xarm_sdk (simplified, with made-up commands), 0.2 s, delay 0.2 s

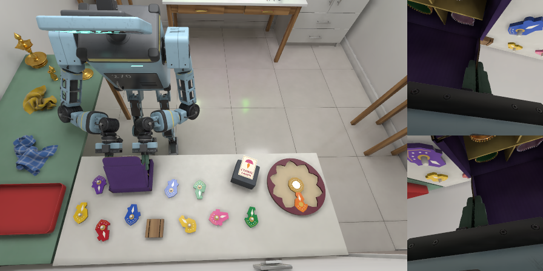R 551 -91 129, 89 1 -45, 0 100 2, 2. L 553 83 133, 89 2 -45, -2 100 -1, 2. Base. Camera 907 320 1096, -48 4 -88, 3 100 3
right.set_servo_cartesian([551.2, -90.6, 128.8, 177.4, 63.5, 177.5])
right.set_gripper_position(16)
left.set_servo_cartesian([552.9, 82.6, 133.0, -179.2, 63.2, -178.0])
left.set_gripper_position(16)
base.move(0.0, 0.0, 0.0)

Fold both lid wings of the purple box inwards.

right.set_servo_cartesian([532.8, -93.4, 100.4, 192.5, 80.6, 195.4])
right.set_gripper_position(0)
left.set_servo_cartesian([534.2, 84.4, 106.2, -189.4, 80.9, -192.1])
left.set_gripper_position(0)
base.move(0.0, -0.1, 0.0)
